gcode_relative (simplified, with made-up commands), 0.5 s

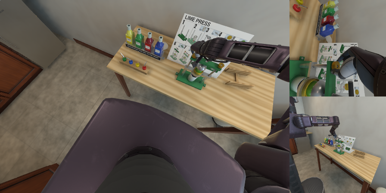R 584 -55 228, 33 -28 -90, 64 77 0, 10, tips 13 25 104, 12 58 105, 5 36 55, -8 34 49, -18 33 44. Base. Camera 97 21 681, 28 14 -95, 45 -89 0

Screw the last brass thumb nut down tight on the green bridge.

G91 G1 X0.2 Y0.0 Z0.0 A-0.1 B0.0 C-16.2 S0.0
M100 (middle) 0.0 1.0 -1.0
M100 (ring) 0.1 0.9 -1.1
M100 (little) -0.3 1.0 -1.0
